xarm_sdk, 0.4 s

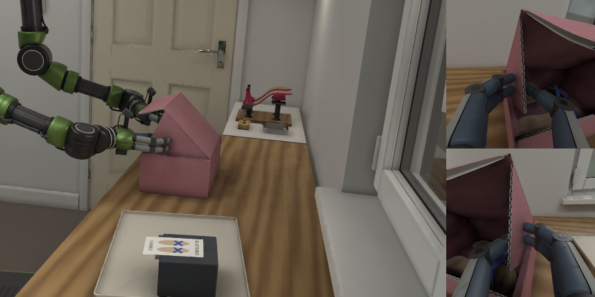R 564 -150 149, 98 17 -8, 17 -98 0, 0, tips 0 -7 142, 12 11 145, -12 10 144. L 583 116 150, 91 -41 -9, -41 -91 0, 9, tips 0 10 142, 12 -17 146, -12 -15 145. Base. Camera 657 -1600 555, 5 96 -27, 100 -2 9
right.set_servo_cartesian([564.3, -149.8, 149.0, 178.4, -85.3, 11.6])
right.set_gripper_position(3)
right.move_thumb(0.0, -7.0, 142.0)
right.move_index(11.5, 10.9, 145.2)
right.move_middle(-11.5, 10.1, 144.3)
left.set_servo_cartesian([583.3, 115.9, 150.1, -179.6, -84.9, -24.5])
left.set_gripper_position(58)
left.move_thumb(0.0, 9.8, 142.5)
left.move_index(11.5, -16.6, 146.3)
left.move_middle(-11.5, -15.2, 145.4)
base.move(0.0, 0.0, 0.0)

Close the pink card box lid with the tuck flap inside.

right.set_servo_cartesian([564.4, -149.6, 148.9, 178.6, -85.3, 11.5])
right.set_gripper_position(0)
right.move_thumb(0.0, -1.1, 139.2)
right.move_index(11.5, 4.6, 142.8)
right.move_middle(-11.5, 5.1, 142.4)
left.set_servo_cartesian([526.6, 155.6, 167.0, -181.8, -79.6, -21.3])
left.set_gripper_position(70)
left.move_thumb(0.0, 8.2, 145.6)
left.move_index(11.5, -17.6, 146.3)
left.move_middle(-11.5, -18.2, 146.6)
base.move(0.0, 0.1, 0.0)
